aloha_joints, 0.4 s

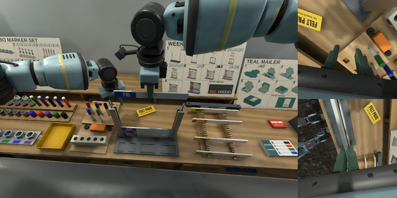R joints 125 9 -102 94 113 -81 -10, 403 21 332, 1 -1 -100, 100 1 1, 5. L joints 100 35 -106 89 90 -74 -93, 501 199 142, 0 0 -100, -54 84 0, 37. Torso joints 504. Base. Head 4 48. Camera 110 6 628, 67 4 -74, 7 -100 0
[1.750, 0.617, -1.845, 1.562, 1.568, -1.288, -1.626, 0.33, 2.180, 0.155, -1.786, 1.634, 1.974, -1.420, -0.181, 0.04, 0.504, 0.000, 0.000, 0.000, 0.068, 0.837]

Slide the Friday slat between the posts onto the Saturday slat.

[1.755, 0.620, -1.844, 1.568, 1.567, -1.289, -1.622, 0.33, 2.155, 0.118, -1.805, 1.645, 1.948, -1.371, -0.141, 0.00, 0.503, 0.000, 0.000, 0.000, 0.067, 0.837]
